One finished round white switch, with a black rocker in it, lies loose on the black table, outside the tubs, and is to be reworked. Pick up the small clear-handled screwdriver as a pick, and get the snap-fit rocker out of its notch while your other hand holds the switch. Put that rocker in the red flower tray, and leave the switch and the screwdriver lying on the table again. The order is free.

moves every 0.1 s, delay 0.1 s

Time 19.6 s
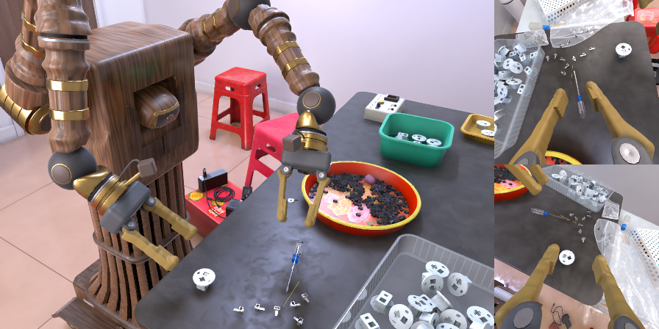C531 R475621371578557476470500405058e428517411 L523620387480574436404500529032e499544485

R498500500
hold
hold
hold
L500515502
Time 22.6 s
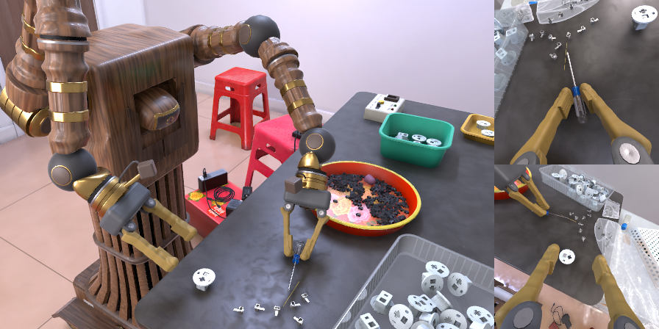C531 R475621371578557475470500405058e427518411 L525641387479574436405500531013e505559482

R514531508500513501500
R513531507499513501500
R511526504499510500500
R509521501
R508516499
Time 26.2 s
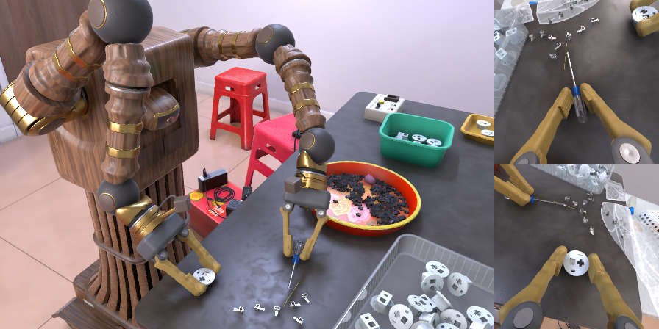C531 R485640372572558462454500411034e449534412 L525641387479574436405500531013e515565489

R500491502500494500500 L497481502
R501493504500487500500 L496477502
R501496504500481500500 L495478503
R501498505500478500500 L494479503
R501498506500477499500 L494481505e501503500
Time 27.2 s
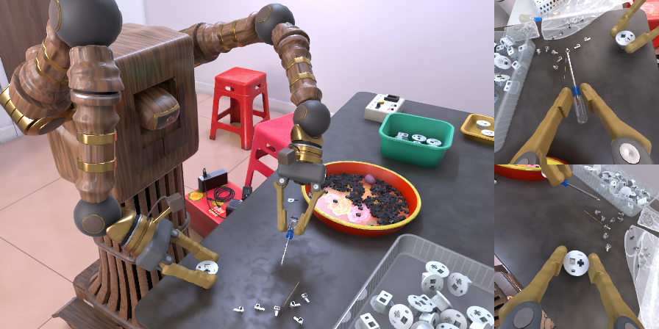C531 R487637375582558502502500400034e440533400 L521627390480576438405500531013e515555494

R499499506500477500500 L482495513506501498500
R499500506500478500500 L482496514506502498500
R499500506500478500500 L482496513507502498500
R499500506500478500500e511519492 L481496513507502498500
R499499507500477500500e513520493 L482496514507501498500
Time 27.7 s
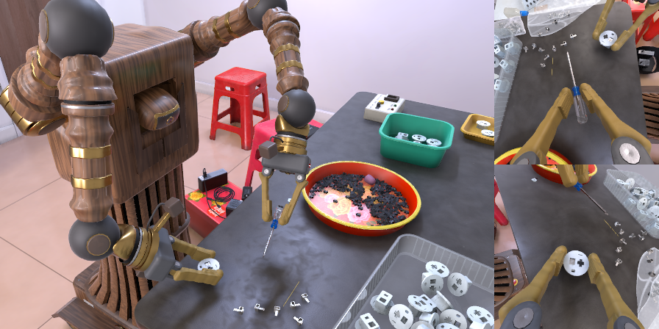C531 R487637377577557529535500406034e438536395 L514625395481582445406500533013e510547494

R499499507500477500500e515521494 L482496514506501498500
R499499507500477500500 L482496514506501498500
R499499506500478500500 L482496513506502497500
R498500506500478500500 L482496513506502497500
R498500506500478500500 L482496513506502498500
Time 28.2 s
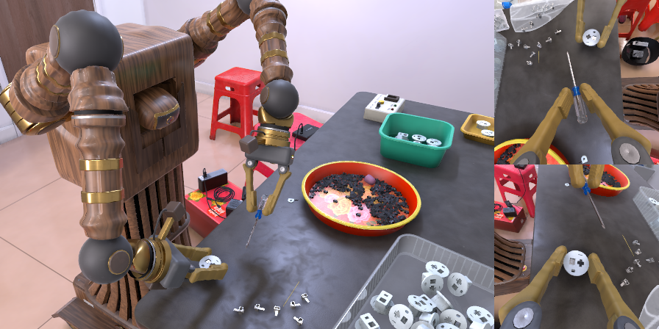C531 R487637380562558553565500424034e441540393 L507624401483587454406501535013e503539494

R498500506500478500500 L482496513506501498500
R498499506500478500500 L482495513506501498500
R498499506500478500500 L482496513506501498500e496502494
R498500505500478500500 L483496511506502498500e499505494
R499502504500483500500 L486499507505501499500e502509493
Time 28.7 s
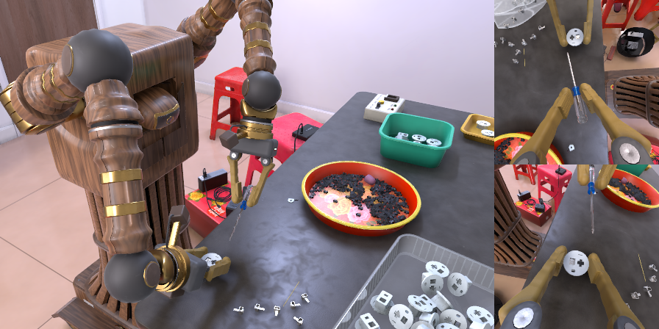C531 R487637382541558571586500450034e444546391 L500622406485591462407501537013e496533493

R499504503500490500500 L490502502
R498505502 L492504497
R498505501 L493505494
R499504501 L494506492
L495506492
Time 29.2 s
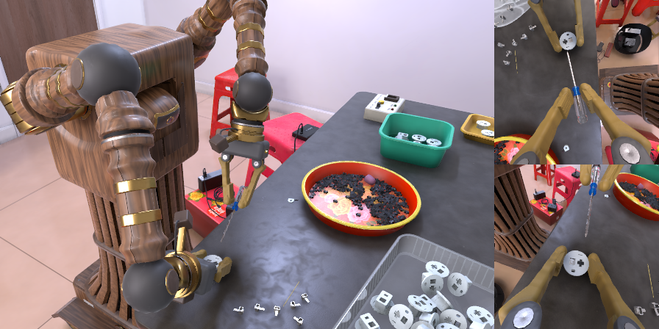C531 R487639383532557575592500461034e447551391 L496624405486593465407500538013e494533492

L496504494
hold
L498500500
hold
hold
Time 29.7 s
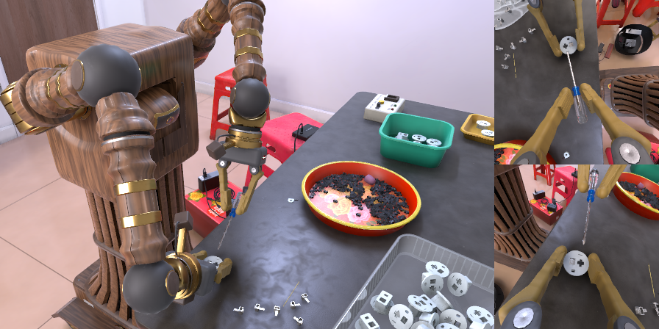C531 R487640383532557575592500460034e447551391 L495626403486593465407500538013e493535489

hold
Le513515497
Le517517498
L499500500e519519498
L497504497e514520493
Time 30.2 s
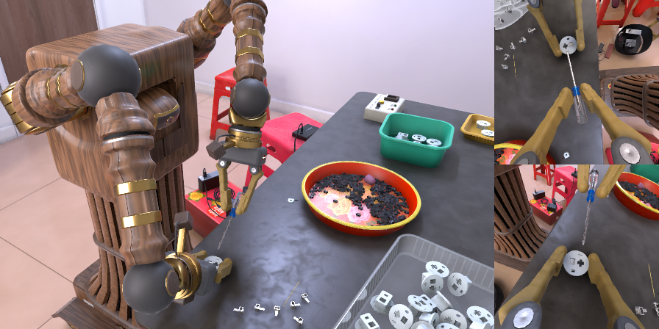C531 R487640383532557575592500460034e447551391 L495626403486593465407500538013e495535490

L495508493e508521488
L494510492500499499500e505522485
L495509492
L496507495
L497505497499500500500
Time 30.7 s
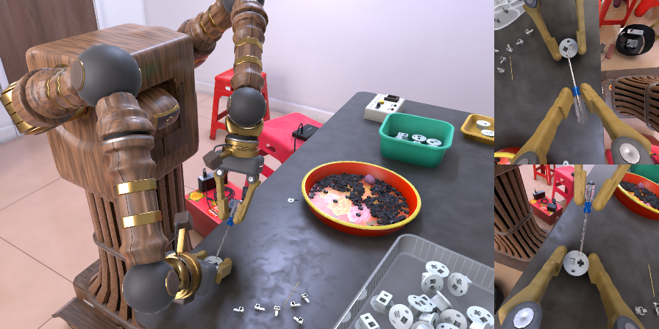C531 R487640383532558575592500460034e447551391 L494629400486593465407500537013e496539487

L498503499
L498502500
hold
hold
hold
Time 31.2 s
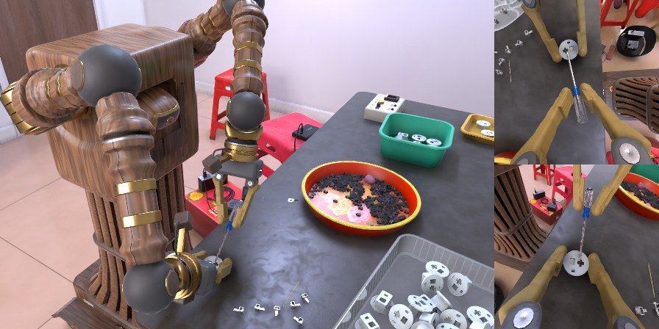C531 R487640383532558575592500460034e447551391 L494631399486592464407500537013e496540486

L498501501
hold
L498502499
L497501497
L496501495
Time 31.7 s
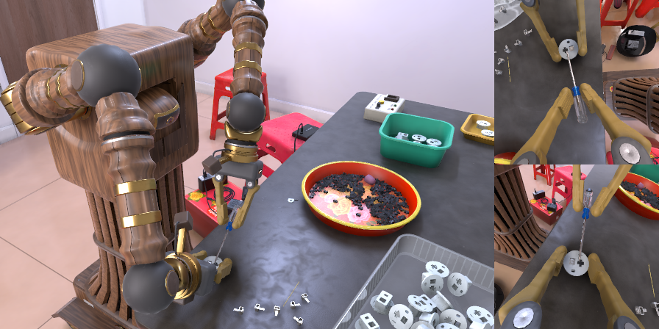C531 R487640383532558575592500460034e447551391 L493631399486592464407500537013e496540486

L495501493
L494502491e508522489
L494502490e510524490
hold
L495501493
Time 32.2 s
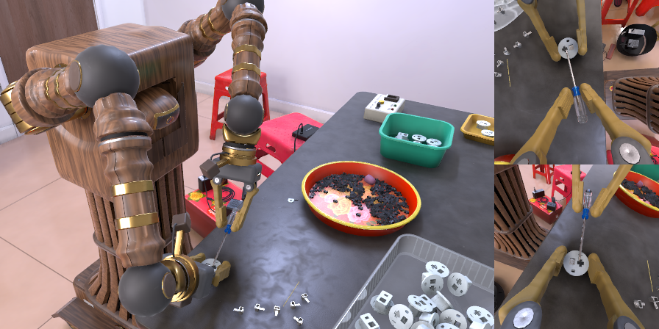C531 R486640381533558574592500460034e446551390 L493632398487593466407500537013e496542484

hold
hold
L494501492
L494502490e508522491
L493502489
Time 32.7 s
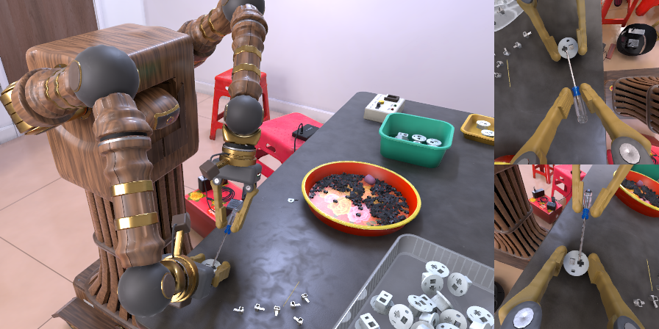C531 R486640381533558574591500460034e446551390 L493632397487593466407500537013e496543484

L493503489496500501500
L493504490494500502500
L494505491493500503500
L494506492492500503500
L494505492492500503500
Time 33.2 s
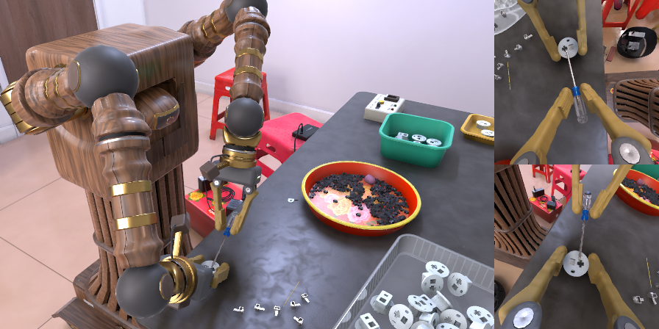C531 R486640380533559574591500459034e446551390 L493633397485592463407500537013e498544485

L494504492
hold
hold
hold
L494501492496500501500
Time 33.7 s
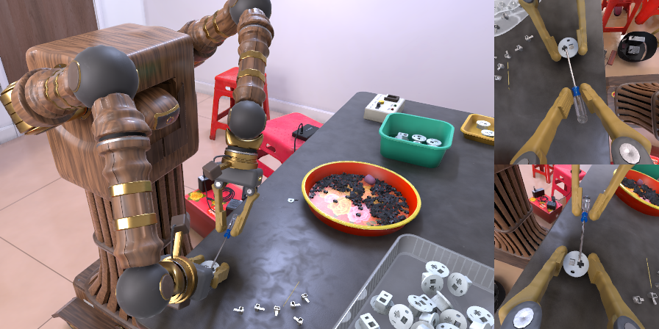C531 R486640380533559574591500459033e446551390 L493634397484590459407500537013e500545486

L494503493494500502500
L494503493493500503500
L494503493493500503500
R503500512
hold
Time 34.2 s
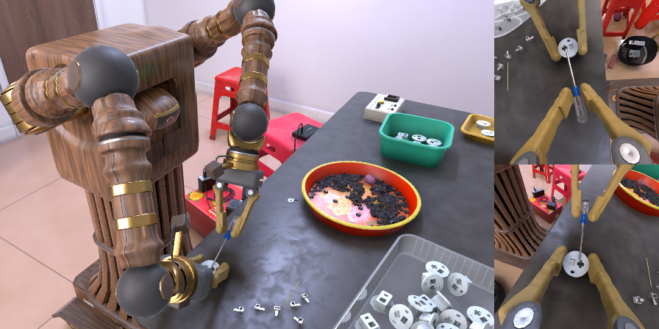C531 R486640380533559574591500459033e446551390 L493635397482587455407500537013e502545487

L494500492
hold
hold
L494500492496500501500
L494502492494500502500
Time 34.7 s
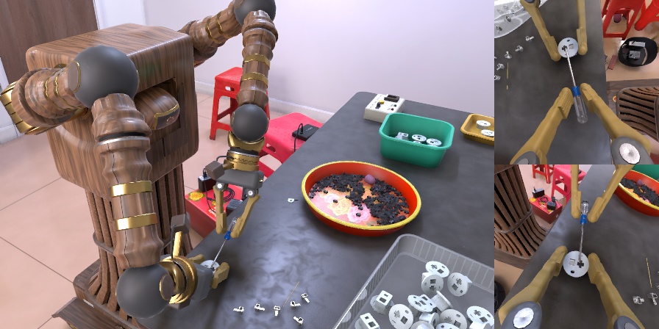C531 R486640380533559574591500459033e446551390 L493635397482587454407500537013e503545488

L494503493492500502500
L497505497494500502500
L499502501494500502500
L500501502
L499501502497500501500
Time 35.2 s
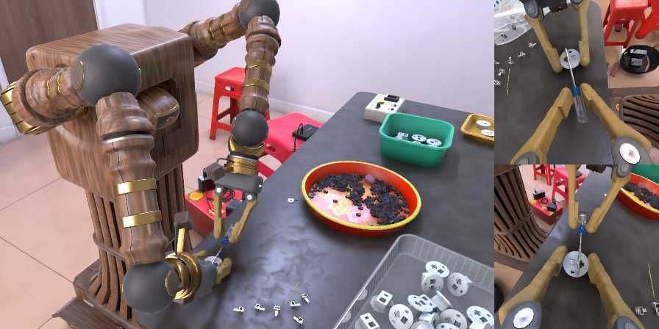C531 R487640383532558575592500460033e447551391 L492637395479582446407500537013e505548488

hold
hold
hold
L500496505502500499500
L502493509504500499500
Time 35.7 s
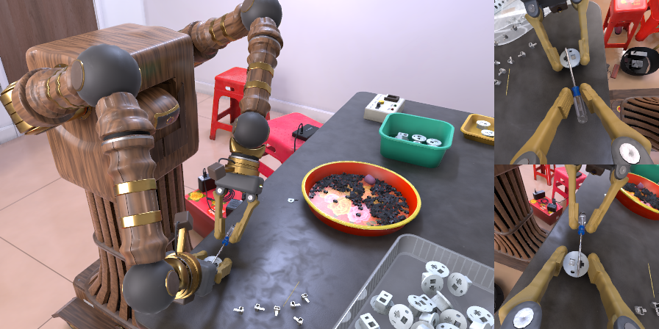C531 R487640383532557575592500460033e447551391 L492637395479581445407500537013e506548489

L504489513509500497500
L504488514514500495500
L502487511518500493500
L500488508518500492500e484504482
L499491504516500493500
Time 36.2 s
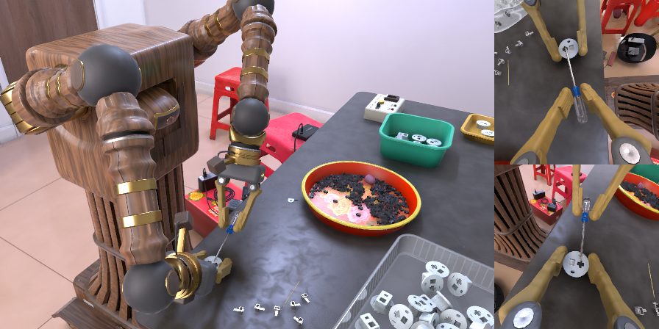C531 R487640383532558575592500460033e447551391 L494633400484590460407500537013e502543489

L498495501513500495500
L498498499508500497500
L498501499
hold
hold
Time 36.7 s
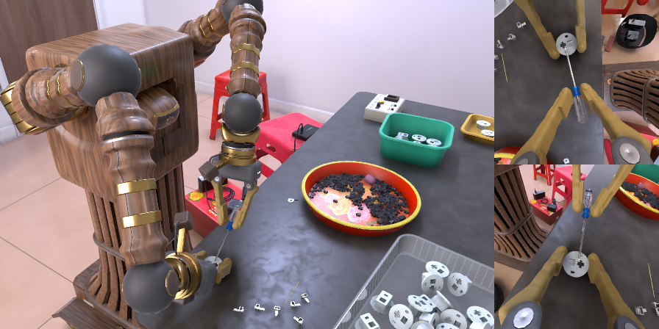C531 R487640383532558575592500460033e447551391 L494631400490596473407500537013e495543484

hold
L498500499e509518495
L497501498e510520494
L497501496e510522493
L496500495e510522492
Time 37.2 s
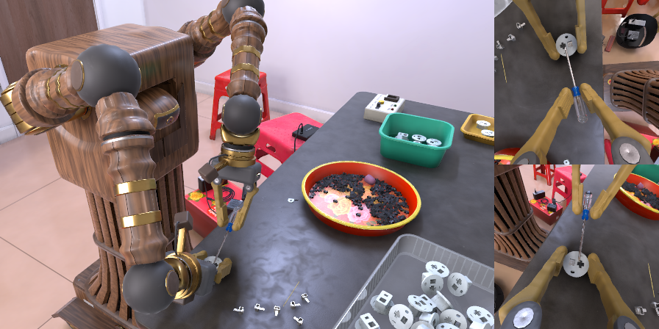C531 R487640383532558575592500460033e447551391 L493632399490596474407500537013e496544483

L496501493499500500500e507521491
L495502492497500501500
L496504493494500502500
L496506495491500503500
L497507497489500504500
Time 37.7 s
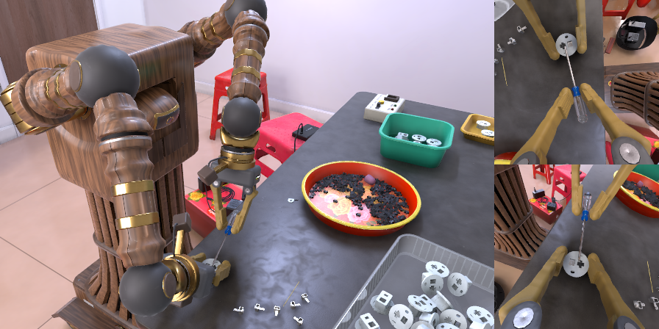C531 R486640381533558575592500460033e446551390 L493633398489595471407500537013e497546483

L497507498488500504500
L497506497489500504500
L497505497490500503500
L497503497493500502500
hold
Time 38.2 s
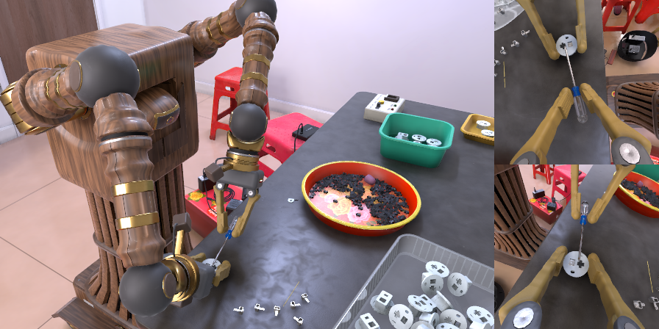C531 R486640381533558575592500460033e446551390 L493636398483589458407500537013e503546487

hold
hold
L497499498498500501500
L498499500497500501500
L498499501
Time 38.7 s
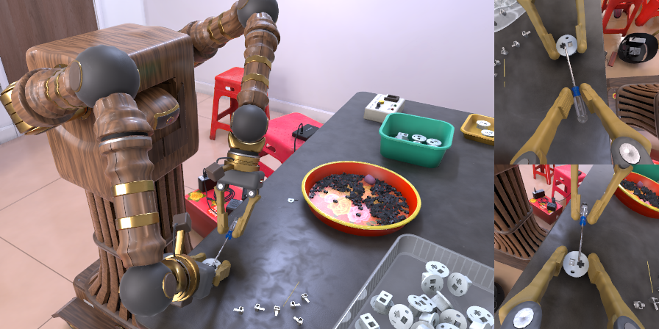C531 R486640381533558575592500460033e446551390 L493636399483588457407500537013e504547488

L499499502496500501500
L498499501496500501500
L498500501495500502500
hold
hold
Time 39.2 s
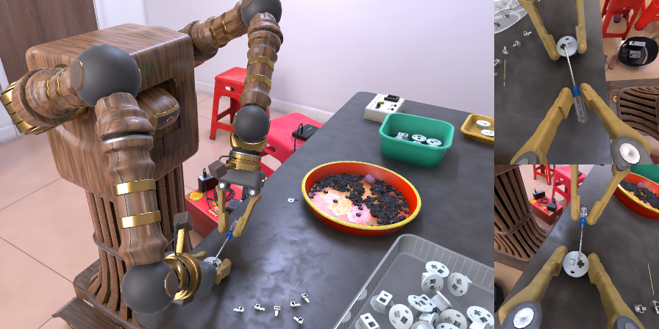C531 R487640382532558575592500460033e447551390 L494637399481586452407500537013e506547490

hold
L499498502500500499500
L500497504502500499500
L500494505506500497500
L499491503511500496500
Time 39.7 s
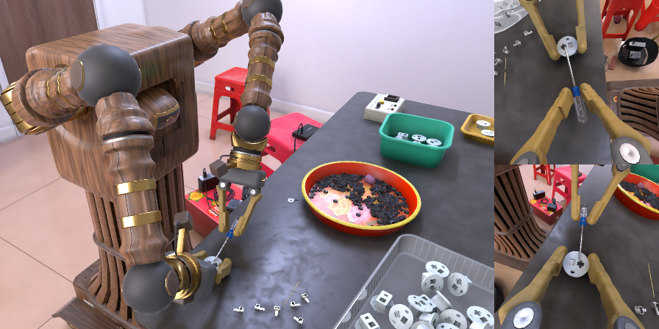C531 R487640383532558575592500460033e447551391 L494637400481586453407500537013e507546491

L498489500514500494500
L497489498514500494500
L498492499510500496500
L498495500
hold
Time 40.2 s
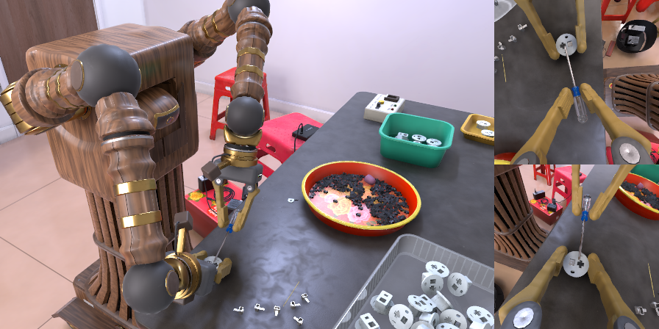C531 R487640383532557575592500460033e447551391 L494633400488594469407500537013e499544486

hold
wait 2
Le512517498
Le516520499
L499499501502500499500
L499497500507500497500e502521488
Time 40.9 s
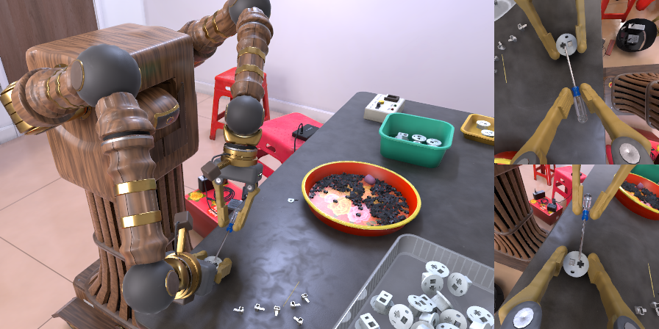C531 R487640383532557575592500460033e447551391 L494633400488594469407500537013e500545486

L498495500510500496500
L497495499509500496500
L498497499
L498499499
L498500498
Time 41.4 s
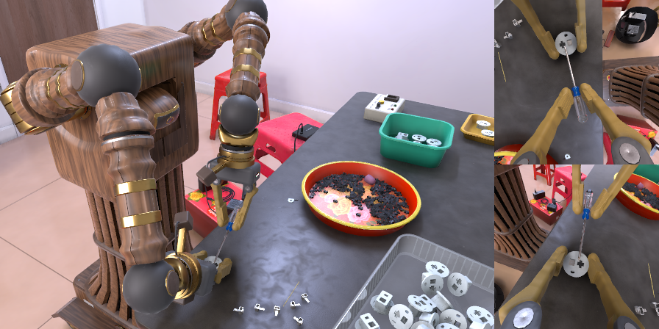C531 R487640383532557575592500460033e447551391 L494631399492597479407500537013e497547482

L497501496499500500500
L496501494498500501500
L495502493496500501500
L496504494493499502500
L496506495489499503500
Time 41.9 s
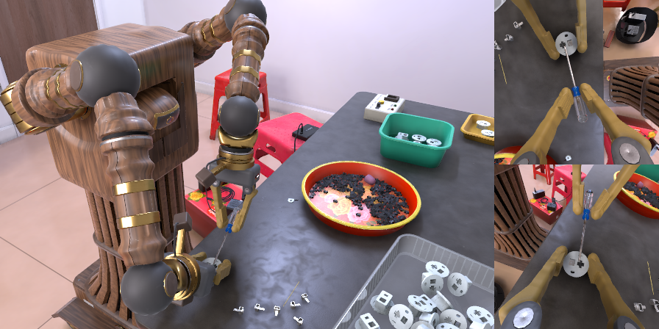C531 R486640382532558575592500460033e447551390 L493632398491597479407500537013e497548482

L497508497487500505500
L497508498486500506500
L497508497485500506500
L497507497486500505500
L497506497487500504500e516516505
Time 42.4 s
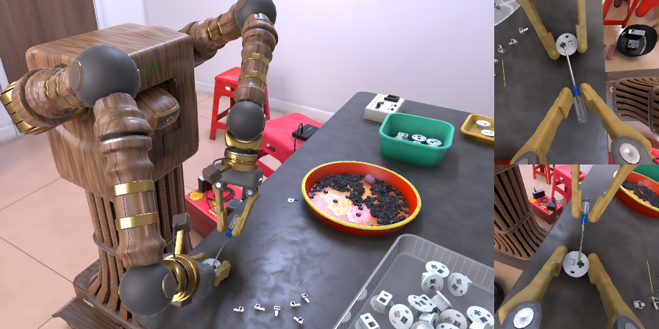C531 R486640381533558575592500460033e446551390 L493635398485592463407500537013e504548487

L496505496489500504500e513516503
L496504496490500503500e511516501
L496503496492500503500e511517500
L497502496494500502500
hold
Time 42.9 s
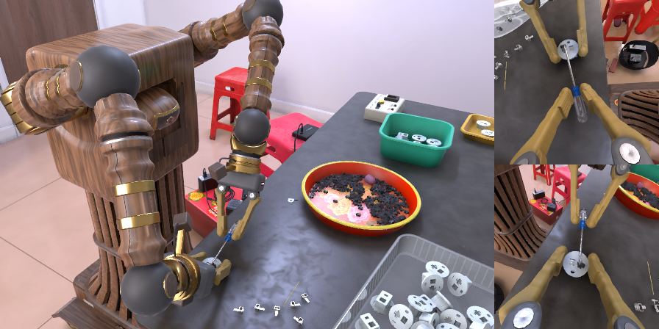C531 R487640382532557575592500460033e447551390 L493637397480584449407500537013e507548490

L499499501498500500500
hold
hold
hold
L498499500
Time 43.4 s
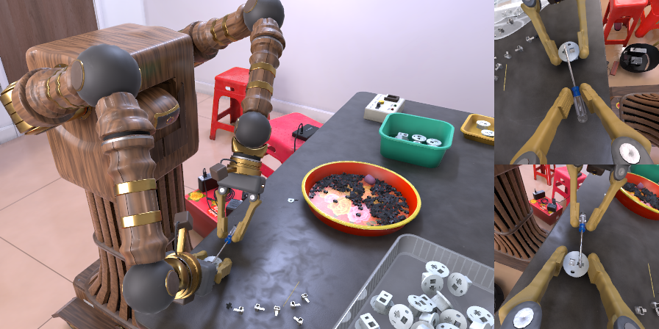C531 R487640383532558575592500460033e447551391 L493638397479582447407500537013e508549490

hold
hold
hold
L501493509
L504487516
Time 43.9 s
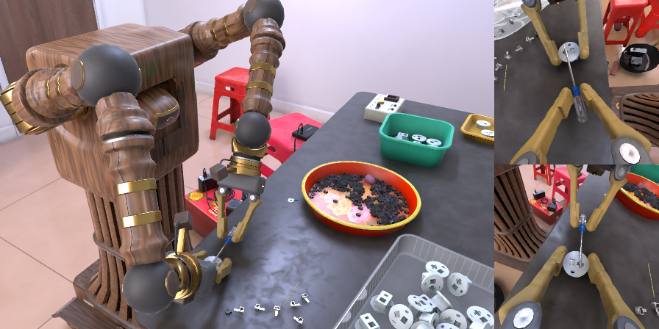C531 R487640383532558575592500460033e447551391 L493638397479582447407500537013e508549490

R498497501 L509483520
R498495500500501500500 L512484518
R499494499500508500500e502505499 L518489508501499500500
R499495498500515500500e500500500 L525493499502498500500
R500497497500520500500 L531497490502497499500
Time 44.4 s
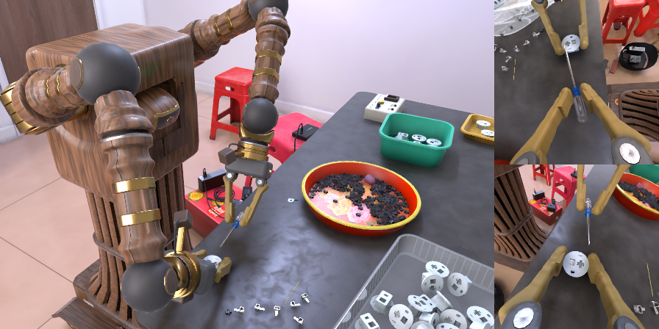C531 R487639382534557575591500458033e446550391 L498633403479582447407500537013e511545497

R499498496500522500500 L534499486502497499500
R499499495500522500500 L535500483502497499500
R499499496500523500500 L535501483502497499500e509540484
R500499496500522500500 L533503484502497499500
R500498496499522500500 L530506486501497498500
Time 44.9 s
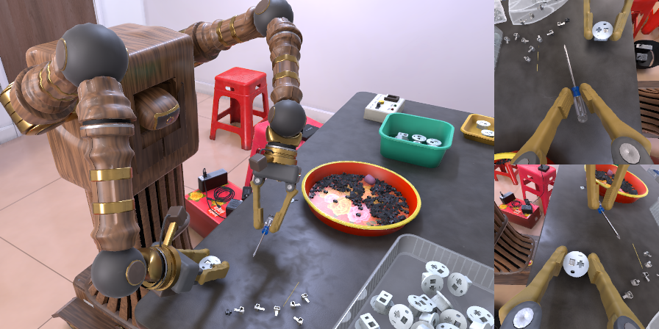C531 R487638381556557560573501432033e442544392 L513633397482584449406499533013e514553495

R499499496499522500500e498496502 L521511490
R498499495500523500500e499496502 L513515494500499499500
R498499495500523500500e500498502 L505516498
R498499495500523500500e500497503 L501513500
R498499495500522500500e501498504 L498510501
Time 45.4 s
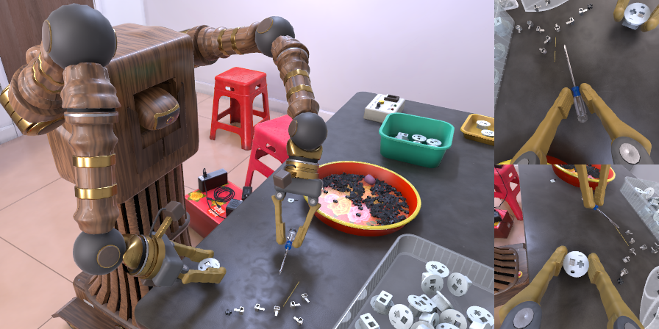C531 R487638378573557538546500411033e439538393 L522638392484585450405500531013e515562490

R498499496500522500500 L498506502500500499518
R498499495500522500500 L498504502
R497500495499522500500
R497500495499523500500
R497499495500523500500
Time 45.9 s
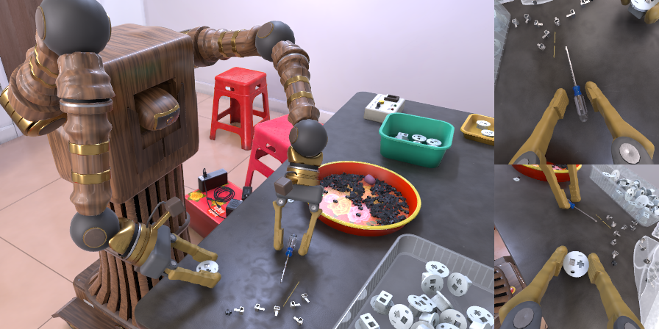C531 R487638376581557511514500401033e437534396 L523641392484585450405501531031e515564490

R497499496500523500500e515502514
R497500495500522500500e517503516 L495499502
R497500495500522500500e519504518 L495491502
R496500495500522500500 L495482502
R496499495500523500500 L497472504
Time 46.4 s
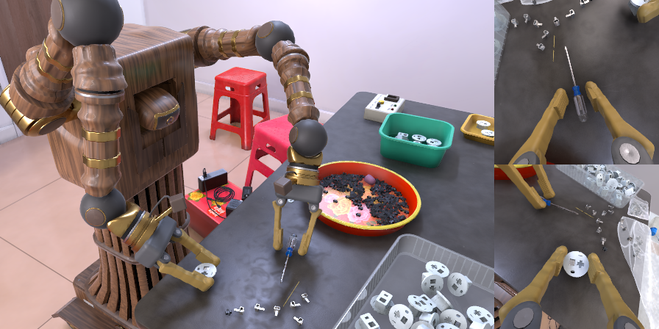C531 R486638373580558483480500402033e441532402 L522641392484585450405500531031e515563490

R496500496500522500500 L497468508
R497501498500515500500 L495467517
R497502499 L493466525
R498504500 L493467534e510481528
R499504500500501500521 L493469540
